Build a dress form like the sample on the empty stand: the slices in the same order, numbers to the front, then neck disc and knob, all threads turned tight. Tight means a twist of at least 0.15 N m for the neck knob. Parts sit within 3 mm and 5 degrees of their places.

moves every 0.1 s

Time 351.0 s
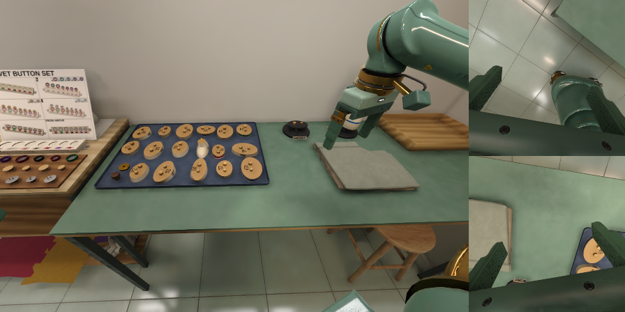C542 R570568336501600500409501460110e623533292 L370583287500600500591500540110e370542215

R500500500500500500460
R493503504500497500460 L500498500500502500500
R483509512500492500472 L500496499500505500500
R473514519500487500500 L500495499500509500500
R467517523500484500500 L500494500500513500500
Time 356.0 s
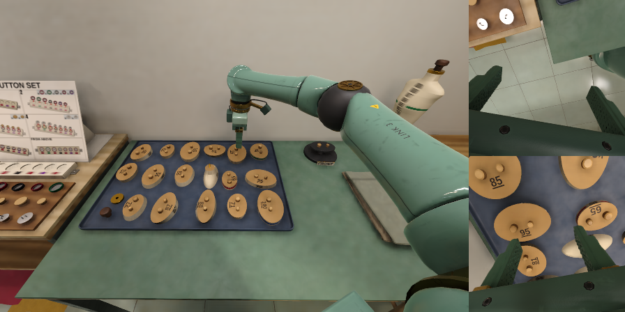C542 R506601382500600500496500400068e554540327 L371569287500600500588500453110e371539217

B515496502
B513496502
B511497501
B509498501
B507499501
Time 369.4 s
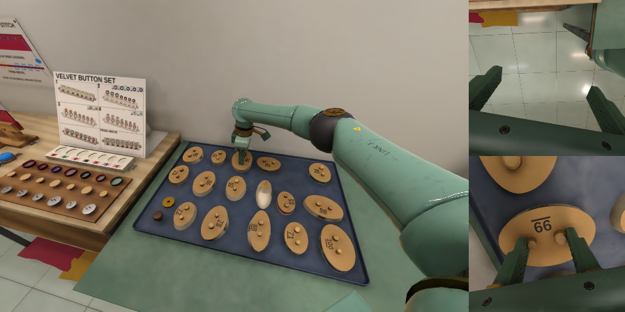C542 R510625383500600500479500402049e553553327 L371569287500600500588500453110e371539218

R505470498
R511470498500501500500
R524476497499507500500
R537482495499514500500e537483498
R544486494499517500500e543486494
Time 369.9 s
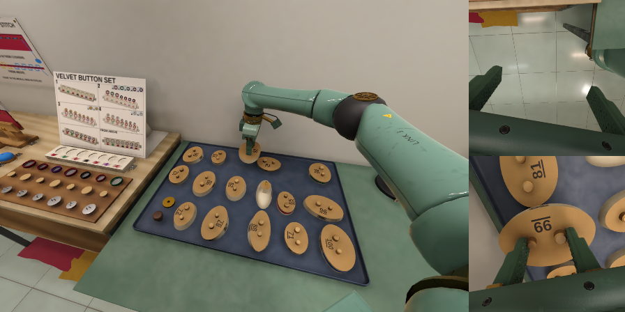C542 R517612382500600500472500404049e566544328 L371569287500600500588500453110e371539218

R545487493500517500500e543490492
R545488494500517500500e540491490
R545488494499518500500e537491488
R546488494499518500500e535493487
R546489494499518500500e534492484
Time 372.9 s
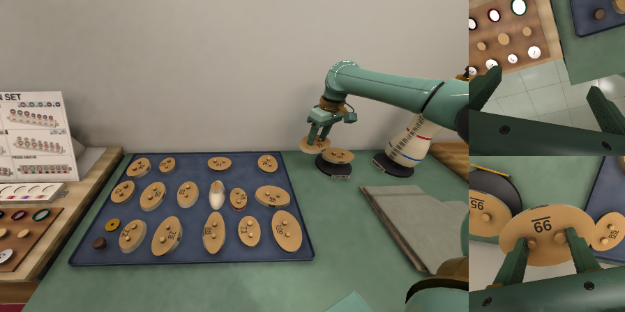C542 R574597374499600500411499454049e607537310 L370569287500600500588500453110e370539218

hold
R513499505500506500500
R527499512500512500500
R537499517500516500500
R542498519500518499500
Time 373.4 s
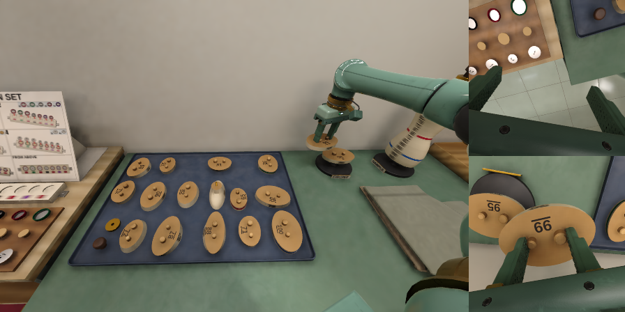C542 R582597378499600499407499464049e606538311 L371569287500600500588500453110e371539218

R544498520501519499500
R542499519501518499500
R536499516501517499500
R526498512501515499500
R514498507501509499500
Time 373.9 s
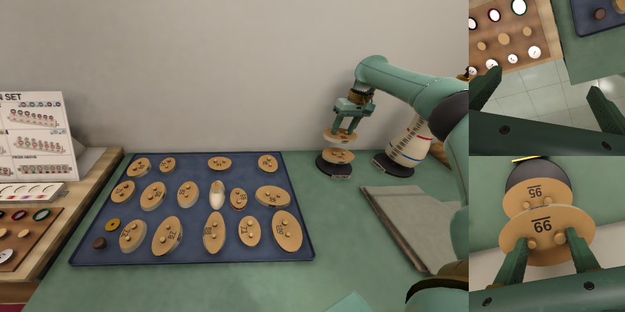C542 R604597388500600500400500499049e599539316 L371569287500600500588500453110e371539218

R505499502
hold
hold
R500499500
hold
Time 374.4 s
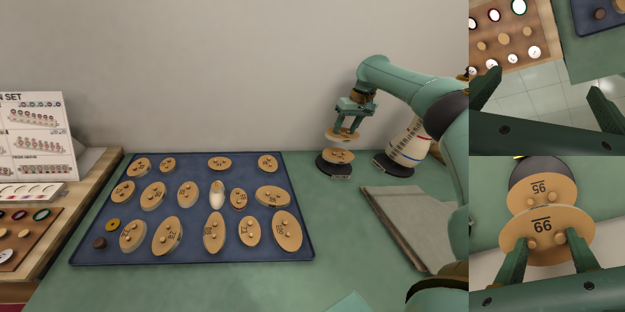C542 R605596389500600500400500501049e598539316 L371569287500600500588500453110e371539218

R500503496500500500505
R500511489
R500516483
R500518481
R500517484
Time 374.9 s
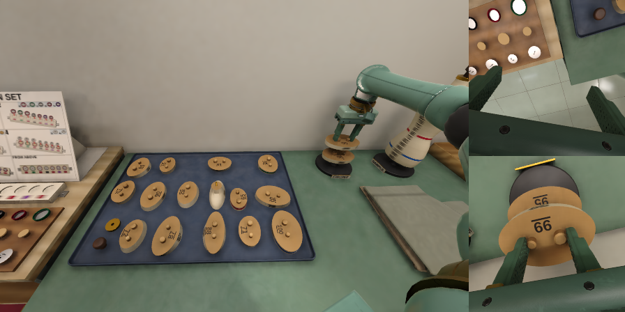C542 R605602384501600501400501501049e607541311 L371569287500600500588500453110e371539218

R500515489
R500514493
R500513497e500500500
R500510499
R500507500
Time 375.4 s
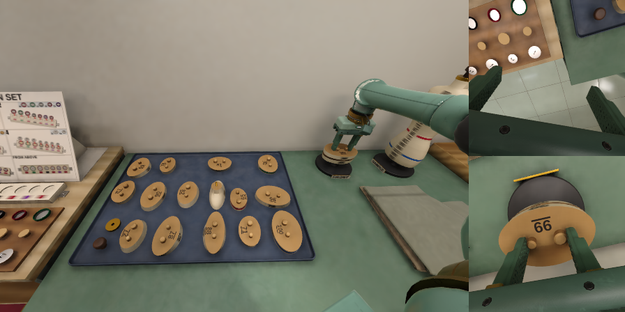C542 R605610380500600500400500501049e609542309 L370569287500600500588500453110e371539218

R500505499
hold
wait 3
R501499500
R501499499
R501499499
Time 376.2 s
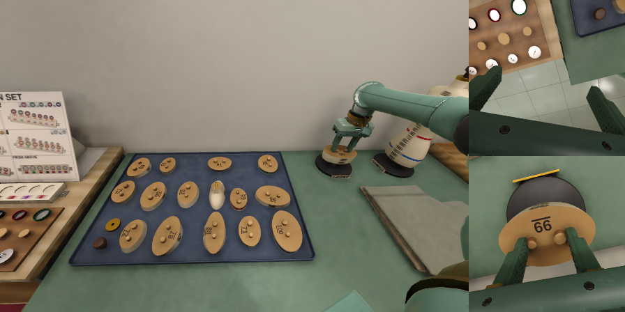C542 R605612380500600500400500501049e609543309 L370569287500600500588500453110e371539218

hold
hold
R501499499500500500519
hold
hold
hold
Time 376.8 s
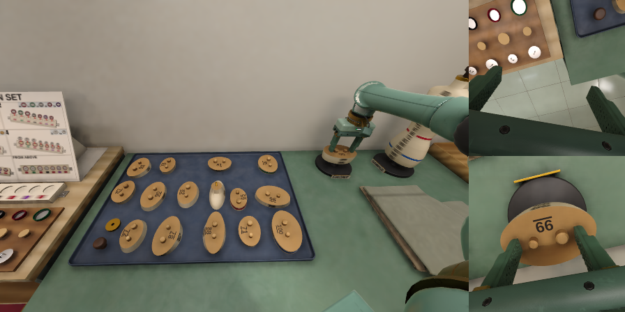C542 R605612380500600500400500501068e609543309 L370569287500600500588500453110e371539218

R499490500
R500474500
R490470496500495500500
R473482490499487500500
R457496482499480500500
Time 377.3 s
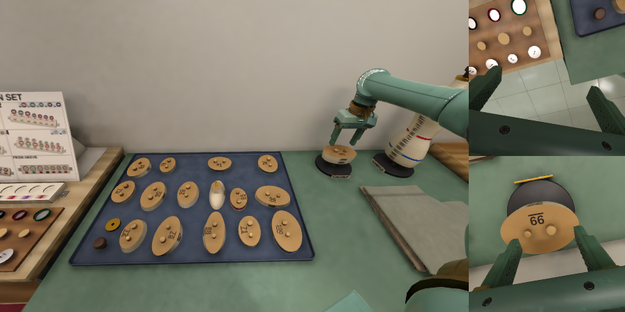C542 R600602378500600500400500493068e611540307 L370569287500600500588500453110e371539219

R447506474500475500500
R444509467500472500500
R444510462499471500500
R446511459499471501500
R449511456499471501500e501500499
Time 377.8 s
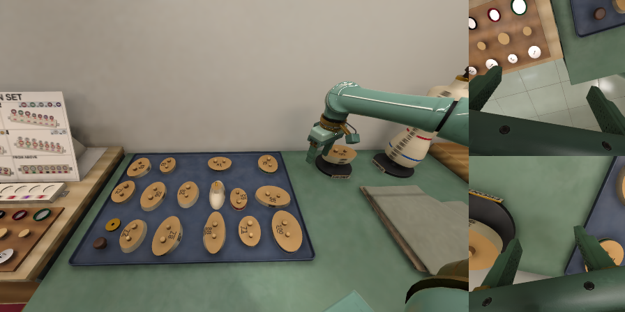C542 R571607361501600501416501446068e614541304 L370569287500600500588500453110e371539218

R453511452499471501500e499499501
R457511448499471501500
R460511445499471501500
R464511443499470500500
R467511440499471500500
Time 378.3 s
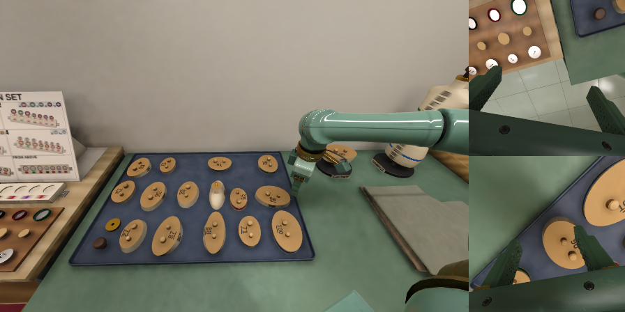C542 R551612337500600501451501413068e613542305 L370569287500600500588500453110e371539218

R471511438499471501500
R478514445499472501500
R487518459499475501500
R493516475499482500500
R497508488499491500500
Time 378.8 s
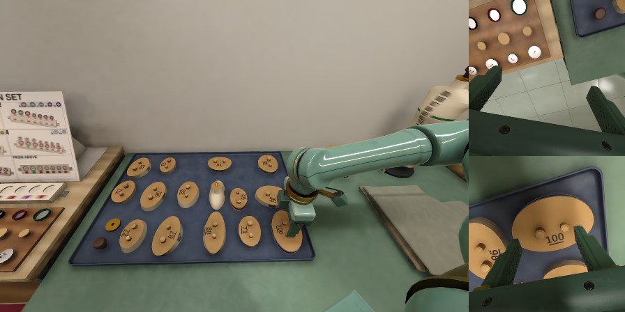C542 R539619311500600500498500400068e609546309 L371569287500600500588500453110e371539218

hold
hold
hold
R501508500e500500501
R501515499499499501500
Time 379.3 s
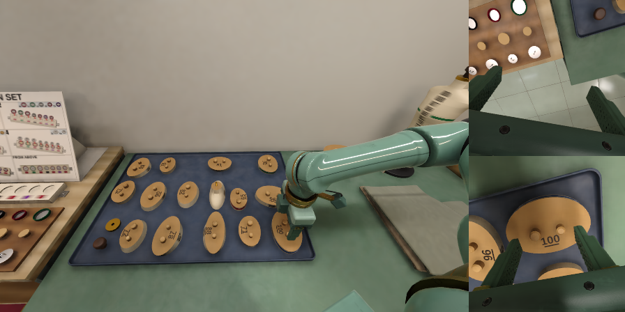C542 R539622309500600500502500400068e608546310 L371569287500600500588500453110e371539218

R500515499
R500510499500500500500
hold
R500501499
hold
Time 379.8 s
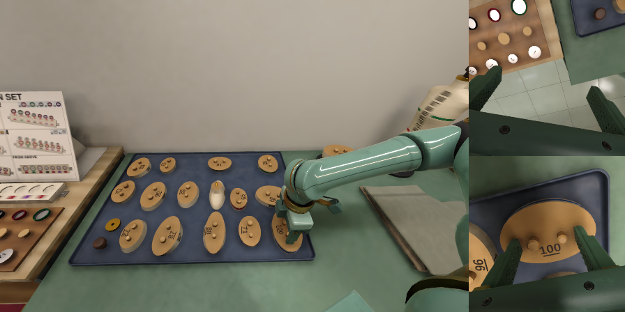C542 R539626309500600499503499400068e607548310 L371569287500600500588500453110e371539218

hold
R500499500500500500460
R500499500500500500460
R500499500500500500460
R500500500500500500490
R500498500500500500490
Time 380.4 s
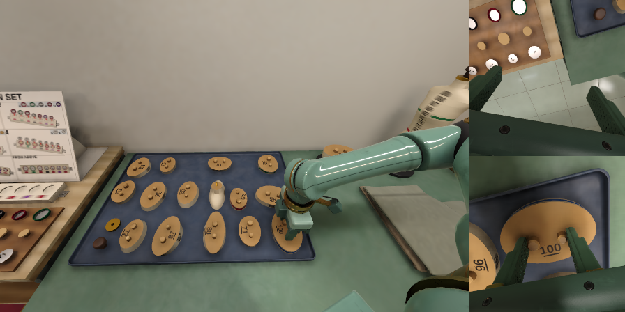C542 R539626309500600499503499400049e607548310 L371569287500600500588500453110e371539218

R500488499500500500490
R501477500
R503470507
R505468517500498500500
R511475534500489500500
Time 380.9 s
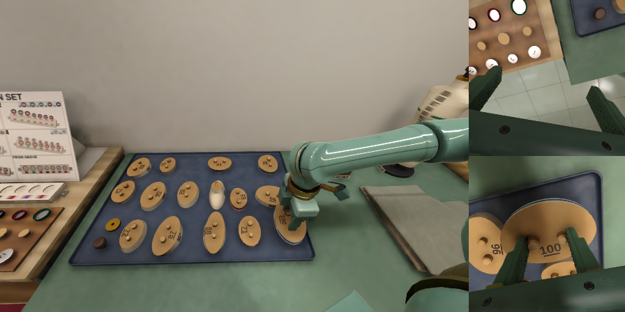C542 R540615312499600499504499400049e610543308 L371569287500600500588500453110e371539218

R518483548501479500500
R524487553501475500500
R528488552501474500500
R530488550501474500500
R533488549502474500500
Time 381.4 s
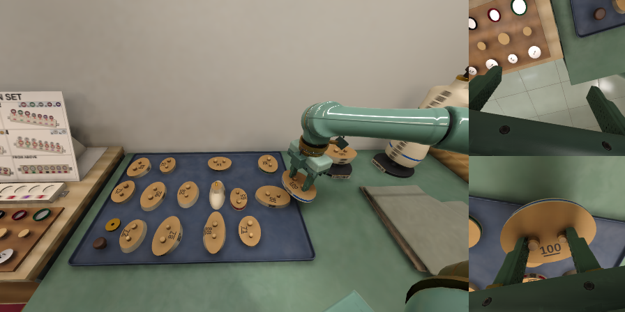C542 R553607339499600499546499411049e614542304 L371569287500600500588500453110e371539218

R537488547502474500500
R540488544502474500500
R543489541502473500500e501496499
R545491538502473499500
R548494536502474499500
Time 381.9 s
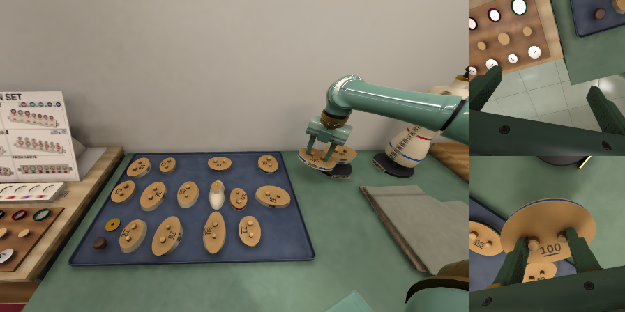C542 R574601362499600499583501444049e615541303 L370569287500600500588500453110e371539218

R550497533501474499500
R553499530501474499500
R553499527502474499500
R546500520502476499500
R535500512502480499500
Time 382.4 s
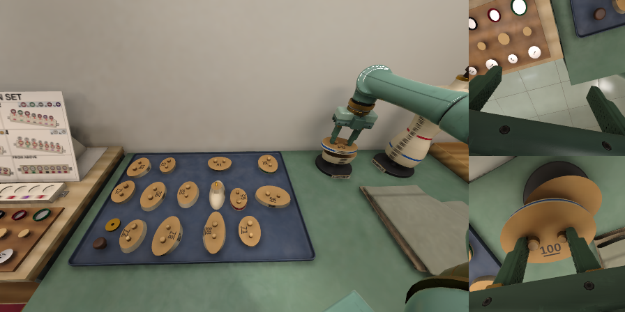C542 R600600377499600499599501488049e612543306 L370569287500600500588500453110e371539218

R519500506501488499500
hold
hold
R500500499
hold
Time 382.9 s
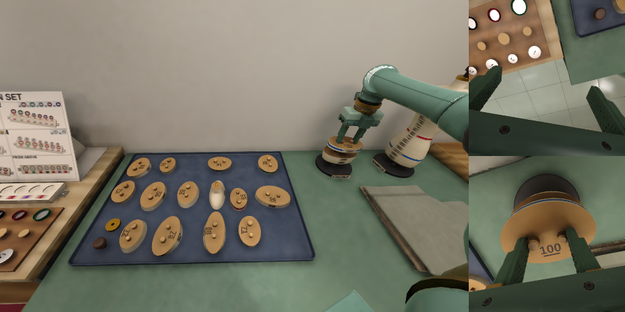C542 R605600378499600500600501499049e611543307 L371569287500600500588500453110e371539218

hold
R500506502500500500505
R500513503
R500514502
R500512501
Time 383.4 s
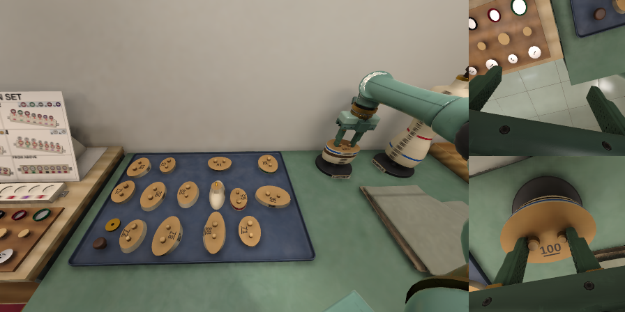C542 R605605379499600500600501499049e610544308 L371569287500600500588500453110e371539218

R500509500
R500506499
R500503499
hold
hold
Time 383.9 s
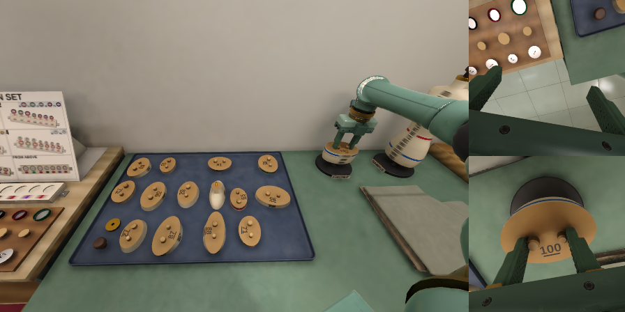C542 R605608380500600500600500499049e610545308 L371569287500600500588500453110e371539218

R500501500500500500519
hold
hold
hold
R500496499
R500481499
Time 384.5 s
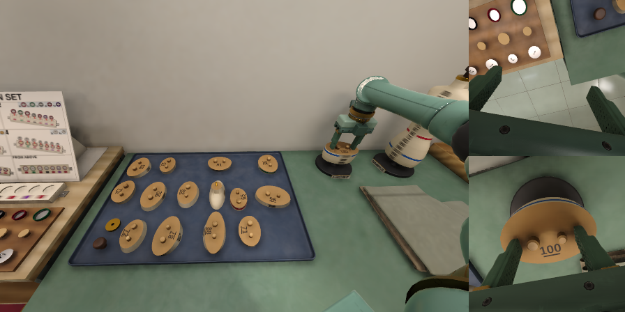C542 R605608380500600500600500499068e610545308 L371569287500600500588500453110e371539218

R498468498e503487497
R487474491500501500500
R473489484500502500500
R461501478499503500500
R455506474499503501500
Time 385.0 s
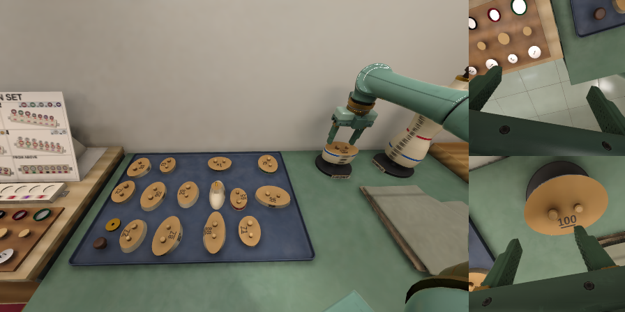C542 R595599374500600501600500496068e614542304 L370569287500600500588500453110e371539218

R453509471499503501500
R452510471499503500500
R452512471499503500500
R452515472499503501500
R453516472499504501500e493500508
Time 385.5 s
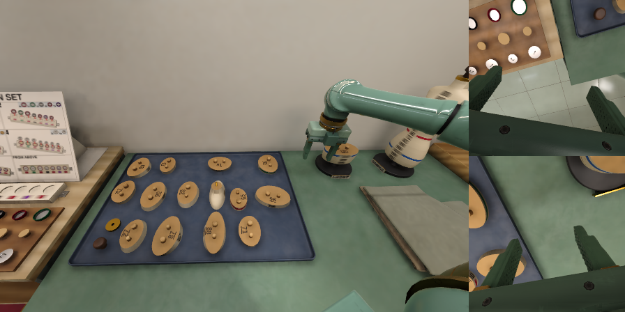C542 R570605359500600501600500490068e615543303 L370569287500600500588500453110e371539218

R453517472499504501500
R453516473499503501500
R453517472499503500500
R453517472500503500500
R456517474500503501500
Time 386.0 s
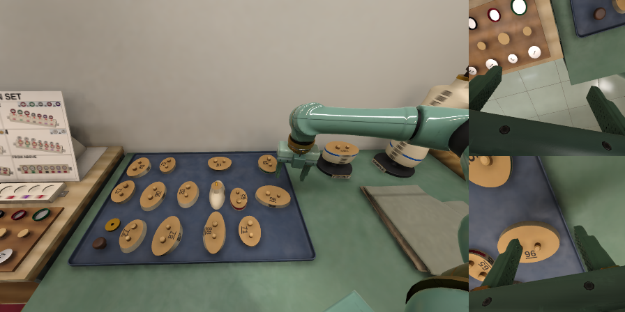C542 R547612346501600500599499484068e607544311 L371568287500600500588500453110e371539218

R467519480500503501500
R479519487
R490513493499501500500
hold
hold
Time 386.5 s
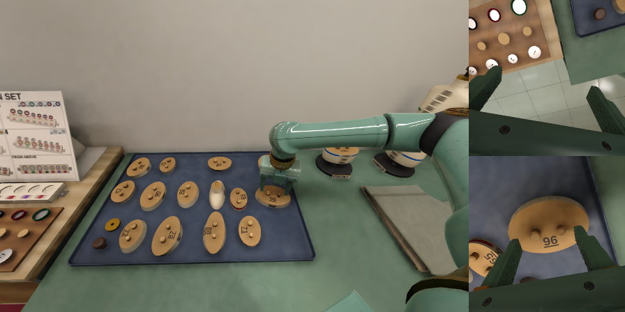C542 R534621338500600500598500481068e600547315 L371568287500600500588500453110e371539218

hold
R501506500501501501500
R501513500501502501500
R501513499
R500509499
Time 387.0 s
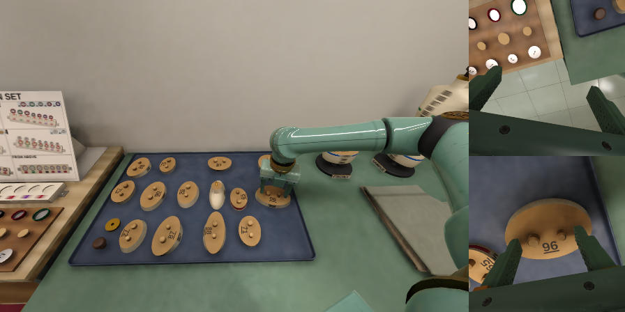C542 R535625338499600500598501479068e600549315 L371569287500600500588500453110e371539218

R500504500
R500501500
hold
hold
R500500499500500500460
R500500499500500500460e499496501
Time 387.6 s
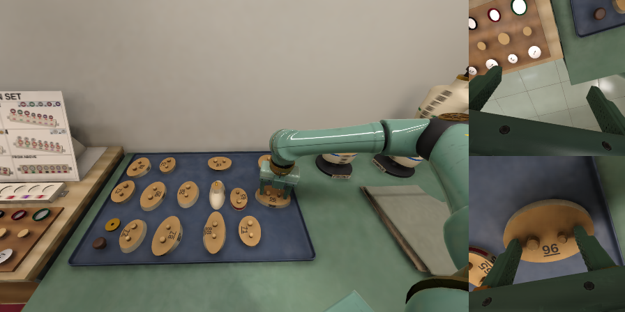C542 R535626338499600501598501479068e600550315 L371568287500600500588500453110e371539218

R500499500500500500460
R500499500500500500490
R501493499500500500490
R501482499500500500490
R504471502
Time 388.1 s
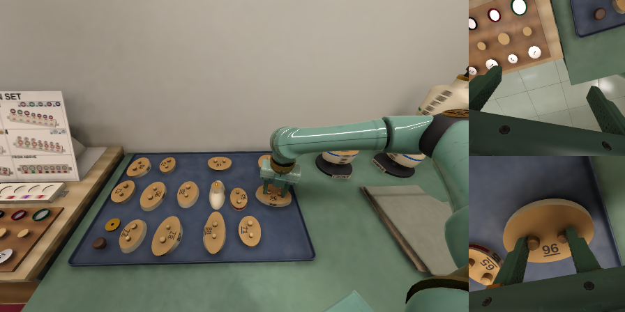C542 R535623338499600501598501479049e600548315 L371569287500600500588500453110e371539218

R512465506
R526466514500499500500
R542472524500497500500
R552476529500496500500
R555477530500495499500
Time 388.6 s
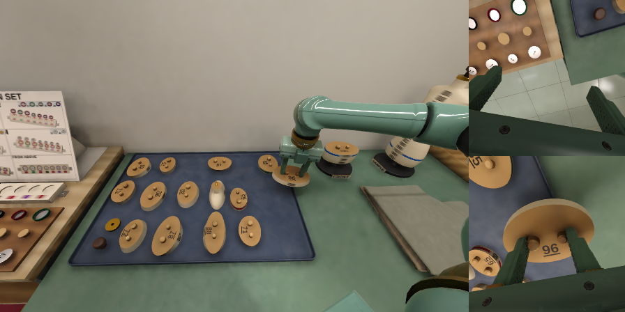C542 R548608346499600500598501482049e611542307 L371569287500600500588500453110e371539218

R554477530500495499500
R554478531500496499500
R556482531501496499500
R557487532501495499500
R558493532501495499500e499495502
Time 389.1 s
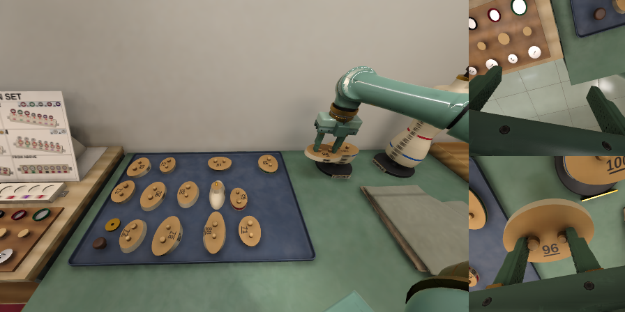C542 R580597364499600500600501491049e616541302 L371569287500600500588500453110e371539218

R558497533501495499500e494497507
R552498530501496499500e491500509
R542500523501496499500e490501510
R528500515
hold
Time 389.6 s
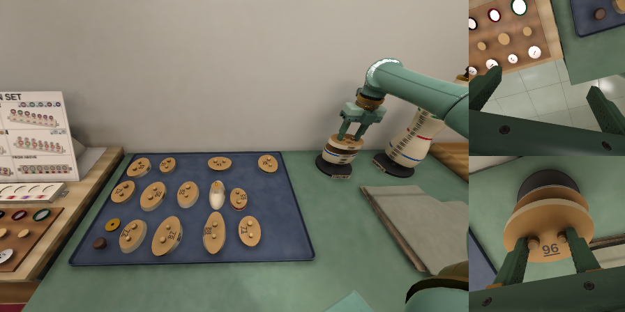C542 R605596378499600499600501499049e612541306 L370569287500600500588500453110e371539218

R502499502
R500499500
hold
R500504501500500500505
R500511503500499500500
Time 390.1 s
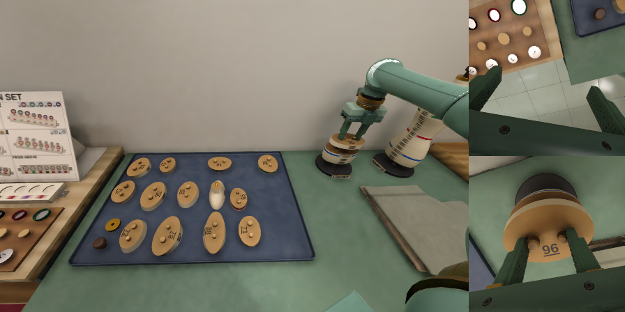C542 R605597378500600500600500499049e612541307 L371569287500600500588500453110e371539218

R499514504
R499513502
R499509500
R499505500
R500503500
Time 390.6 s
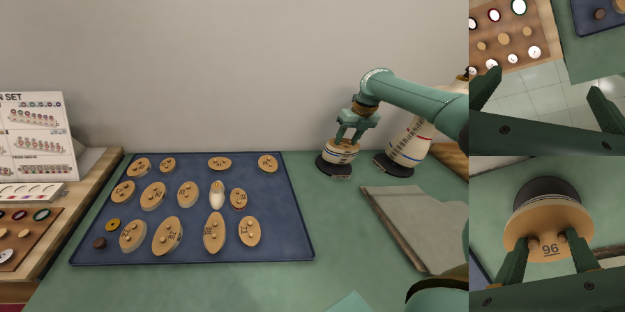C542 R605603379500600500600500500049e610543308 L371569287500600500588500453110e371539218

R500503499
R501503499
hold
hold
hold
R500500500500500500519
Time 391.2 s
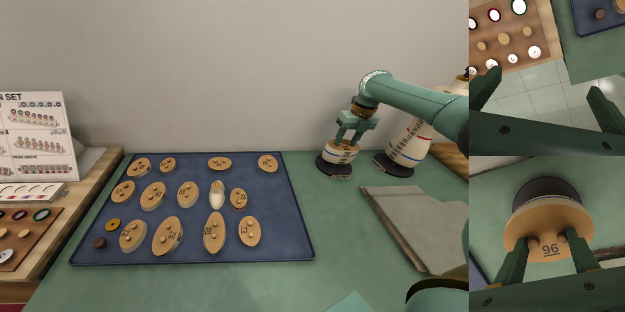C542 R605604379500600500600500500049e610544308 L371569287500600500588500453110e371539218

hold
hold
hold
R500490499
R500473499
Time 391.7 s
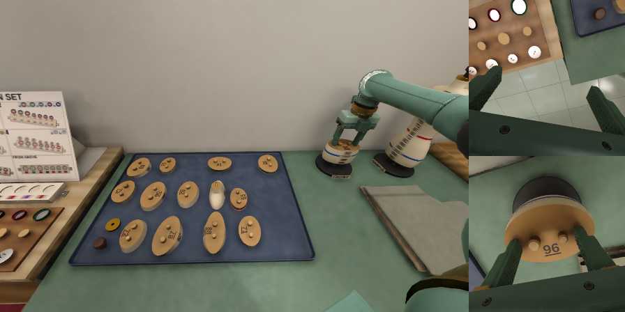C542 R605603379500600500600500500068e610543308 L371569287500600500588500453110e371539218

R492469497500503500500
R478481494500508500500
R464495491499511500500
R454503490499514500500
R449506488500516500500e497497503
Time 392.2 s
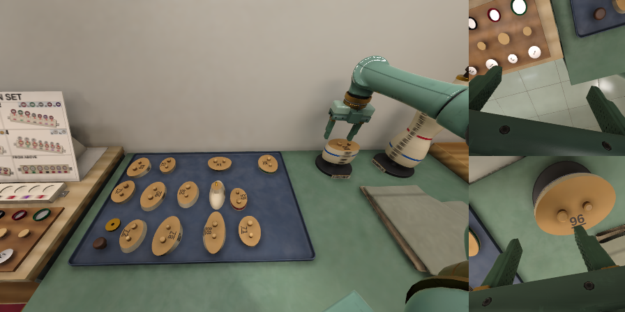C542 R591595376500600500599500484068e611541307 L371569287500600500588500453110e371539218

R448508487500517501500e494496506
R449508487499516501500
R449510487499516501500
R454510489499516500500
R463508491499514500500
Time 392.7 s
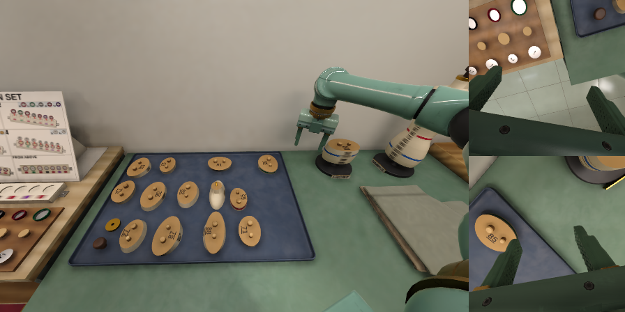C542 R564600370501600500589499455068e606540311 L371569287500600500588500453110e371539218

R476505494500510501500
R490502497500505501500
hold
hold
hold
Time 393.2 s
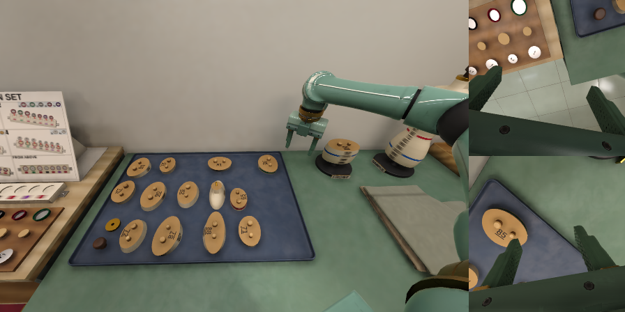C542 R558601369500600500585500447068e604540313 L371569287500600500588500453110e371539218

B502504502
R500499499 B506515507
B510526512
B511530514
B508523512
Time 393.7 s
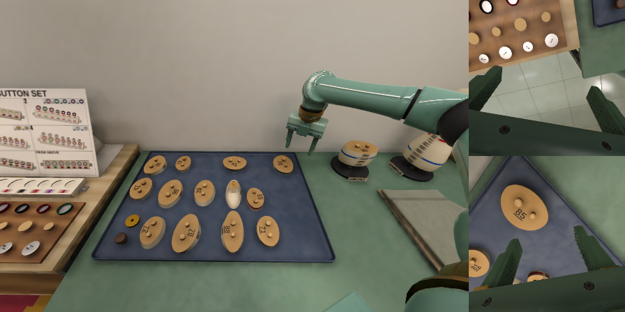C542 R558601368500600500585500447068e607540313 L371569287501600500588499453110e374539219

hold
hold
hold
hold
hold
